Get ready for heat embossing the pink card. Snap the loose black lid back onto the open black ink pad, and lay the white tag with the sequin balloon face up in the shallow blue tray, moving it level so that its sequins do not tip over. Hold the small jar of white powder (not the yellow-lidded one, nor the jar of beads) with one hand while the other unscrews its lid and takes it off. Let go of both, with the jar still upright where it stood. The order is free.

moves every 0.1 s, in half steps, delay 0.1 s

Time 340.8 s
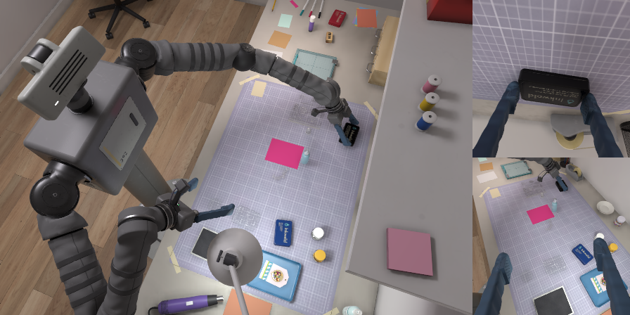C565 R470720318555567549577483438124e401731233 L601811413552582476542500591094e492732452

hold
hold
hold
L503520500
L500512500
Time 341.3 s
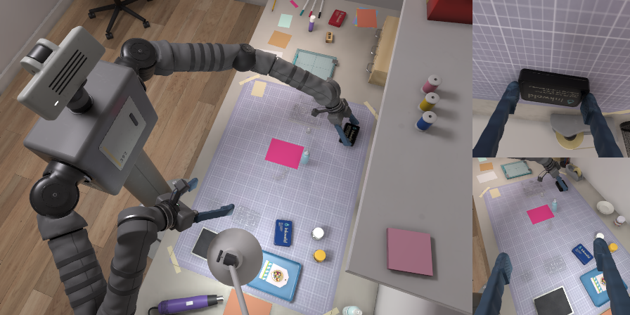C565 R470720318555567549577483438124e401731233 L602811413552582476542500591094e492733452

L499502502
L497494500
L497486500
L498482499
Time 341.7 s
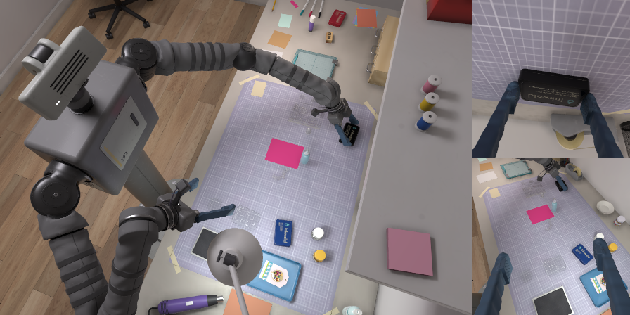C565 R470720318555568549577484438124e401731233 L601811413552582476543500590094e492732453

L502484501
L500492500
hold
hold
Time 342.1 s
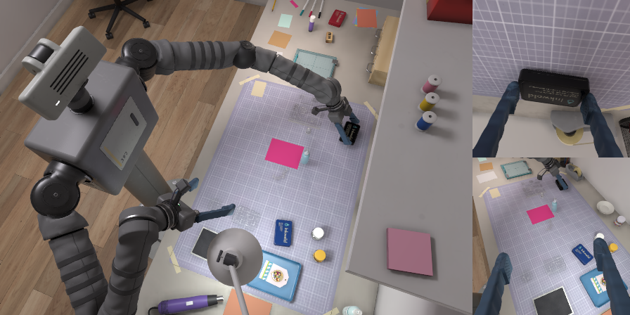C565 R470720318555568549577484438124e401731233 L601808413552582476542500591094e492731454

hold
L500506500
L500510500
L500514500
L500514500500500500518
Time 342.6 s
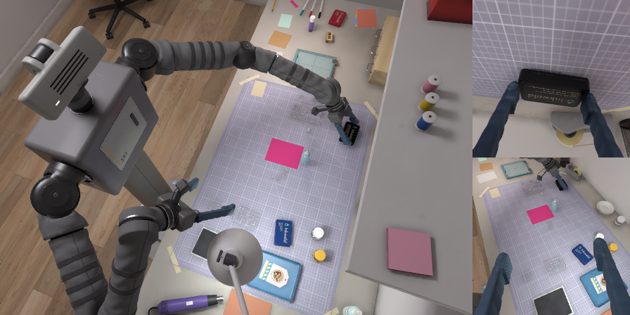C565 R470720318555568549577483438124e401731233 L601810413551582476542500591094e492732454

L500510500
hold
hold
hold
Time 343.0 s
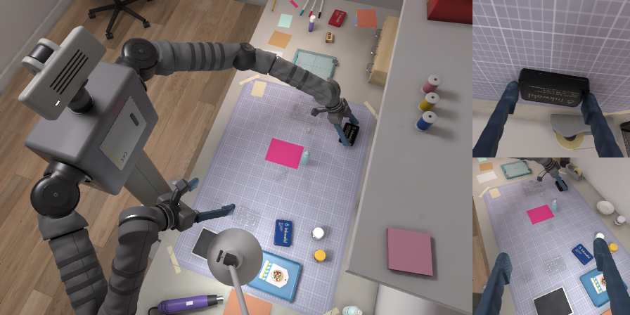C565 R470720318555568549577483438124e401731233 L601811413552582476542500591105e492732453

hold
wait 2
R497508500498496499460 L499488502e501486511
R493520502497494497460 L495472503
R489538504497488497460 L485446509
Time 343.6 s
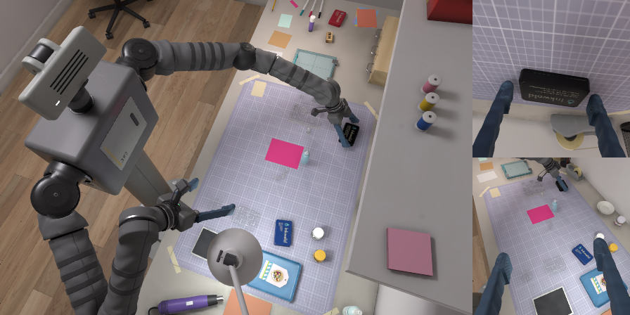C565 R470721318554568550577483439124e401731233 L601810413552582476542500591112e492732453

R488546506497486497500 L476434511
R492538504498488499460e462504487 L480446509
R496520502498494499470e463470475 L488470506
R499506502500498500500e465442467
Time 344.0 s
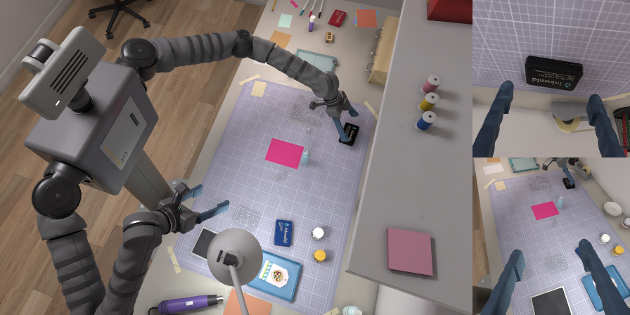C565 R468728319552568552581481445084e396735232 L598801415552582476542500591112e490726462

R500500500e468432469
Re469430472 L500500500
Re469432475
Re471434479
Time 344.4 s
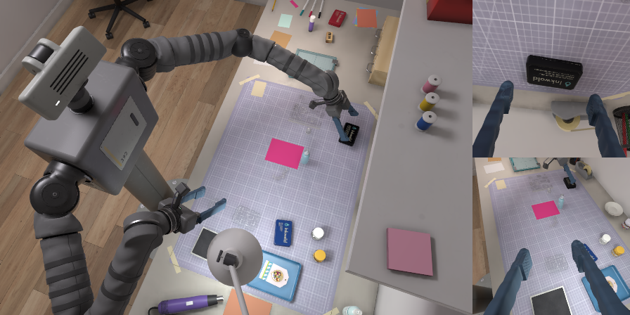C565 R468728319552568552581481445062e390724227 L598800415551582476542500591112e490726463

Re473436483
Re476438486
Re478440490
Re479442491
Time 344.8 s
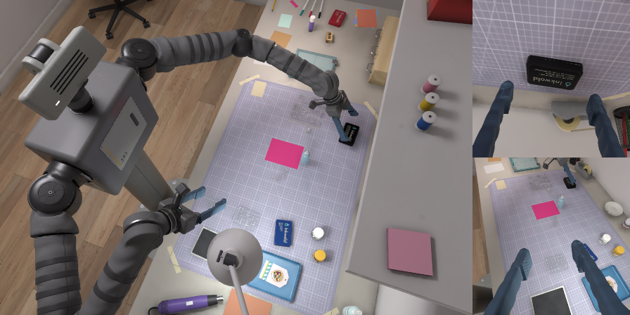C565 R468728319552568552581481445062e386713224 L598800415551582476542500591112e490726463

Re481444492
R497512500502496501500e481462495 L493490497503508497460
R495534503503490500500e480490496 L479470491508520496460
R493556505506488502500 L465458482516536493460
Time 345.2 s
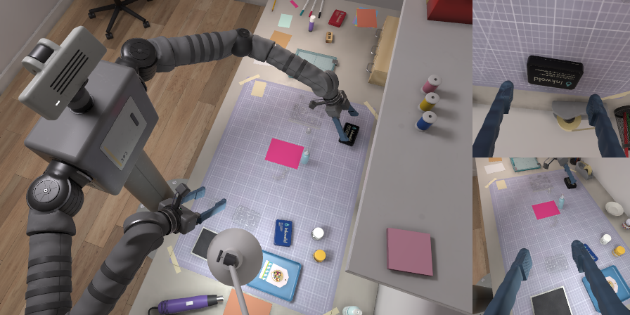C565 R468729319551568553582481446062e383703222 L597800414552582475545499590112e490726463

R495568506510486503500 L461458469525552492500
R500570503513490506500 L460470460529562490500
R505570504518492507500 L462474454532566490460
R510568500521496506500 L462476454530568488481
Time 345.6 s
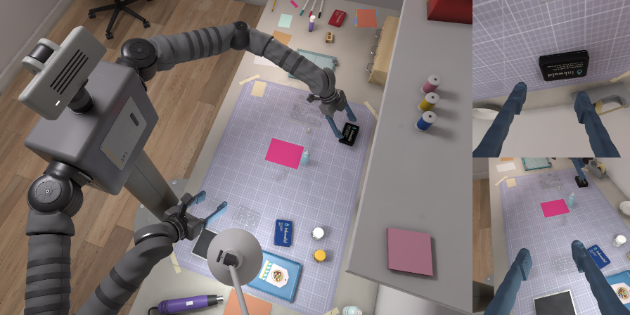C565 R468740320545565561586486451062e379708222 L591793409548583472569484571062e488722468

R516566500522498505500 L462476454531568487500
R521564499523502503500 L462478454531568487500
R524562499526504503500 L462478454531568487500e505482497
R530560498526508503500 L464478453530568485500
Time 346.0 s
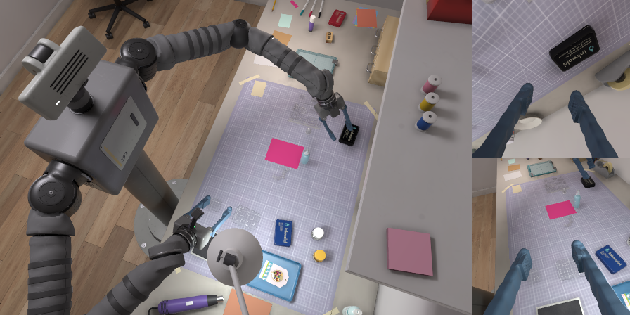C565 R470752320543558570587496450062e377715223 L584789402543585470588467534056e488721469

R535558495526512500500 L464478453530568485500
R541556494524514499500 L462480454529568483500
R545552492525516497500 L462480454529568483500
R548550492524518496500 L462482454529570483500
